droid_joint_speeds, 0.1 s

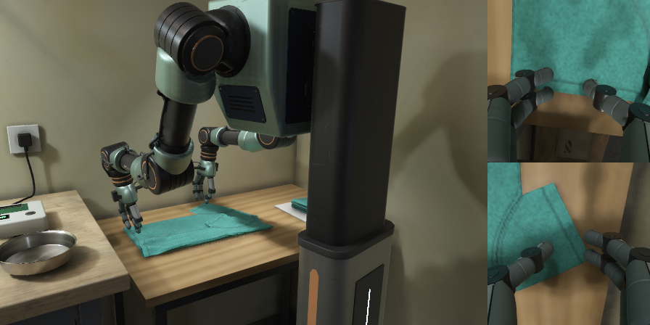R joints 37 -2 49 4 -81 6, 623 -189 42, 8 11 -99, 99 -9 7, 32, tips 0 -25 145, 12 24 147, -12 24 147. L joints 27 -8 64 3 -90 -2, 557 125 36, 0 -18 -98, -100 9 -2, 31, tips 0 24 145, 12 -24 146, -12 -24 146. Torso joints 774. Base. Camera -493 638 520, 71 -66 -24, -68 -73 1

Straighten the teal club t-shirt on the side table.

[0.00, 0.00, -0.02, -0.11, -0.04, 0.19, 0.74, 0.000, 0.000, 0.000, 0.000, 0.000, 0.000, 0.000, 0.000, 0.000, 0.31, -0.02, -0.49, -0.03, 0.21, -0.16, 0.75, 0.000, 0.027, 0.017, 0.000, -0.022, 0.010, 0.000, -0.022, 0.009, 0.000, 0.000, 0.000, 0.00]
